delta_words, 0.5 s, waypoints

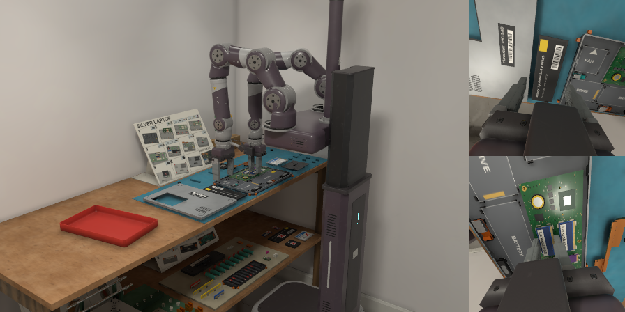R 94 751 2204, 1 100 0, -79 1 61, 29. L -48 696 1976, -1 100 1, 62 0 79, 80. Base. Camera 785, 0 30 95, 100 0 0

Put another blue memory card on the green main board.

R down 10 tipaway 0 close 8 L right 0 B500500500
